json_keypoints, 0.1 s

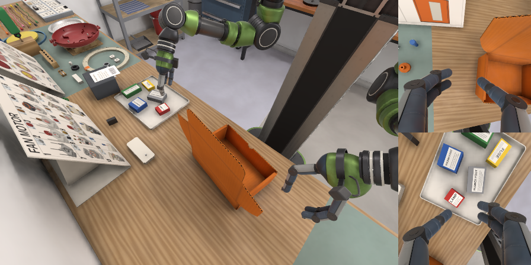R 457 -371 912, 9 -12 -99, -80 -60 0, 46, tips 0 -32 146, 12 31 147, -12 31 147. L 491 204 956, 41 -16 -90, -10 -99 13, 46, tips 0 32 145, 12 -31 147, -12 -32 147. Base. Camera 751 143 1391, -41 -43 -80, -74 68 1
{"right": {"points": [446.4, -356.7, 1030.6, 483.2, -351.2, 911.8, 430.0, -390.7, 912.0], "thumb": [0.0, -32.0, 145.9], "index": [11.5, 31.5, 146.7], "middle": [-11.5, 31.1, 146.7]}, "left": {"points": [442.2, 224.1, 1063.8, 487.9, 171.9, 960.4, 494.4, 237.0, 951.5], "thumb": [0.0, 31.8, 145.2], "index": [11.5, -30.9, 147.0], "middle": [-11.5, -31.8, 146.8]}, "base": [0.0, 0.0, 0.000]}

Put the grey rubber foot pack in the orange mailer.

{"right": {"points": [454.5, -415.1, 1026.1, 493.5, -419.0, 908.0, 434.3, -448.8, 908.0], "index": [11.5, 31.1, 146.9], "middle": [-11.5, 31.5, 147.0]}, "left": {"points": [442.0, 223.8, 1063.3, 487.6, 171.5, 959.9, 494.1, 237.0, 951.0], "thumb": [0.0, 32.4, 144.9], "index": [11.5, -31.4, 146.9], "middle": [-11.5, -31.8, 147.1]}}
